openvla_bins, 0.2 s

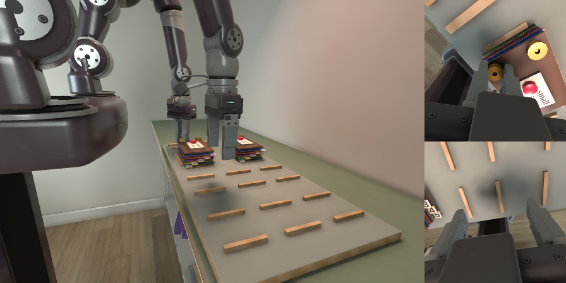R 18 14 460, -2 96 27, 33 26 -91, 86. L -111 -14 728, -3 96 27, 92 13 -38, 22. Base. Camera 261, 3 -96 -26

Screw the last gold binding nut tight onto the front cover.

128 128 128 128 128 128 232 127 127 128 125 207 149 0 128 128 128
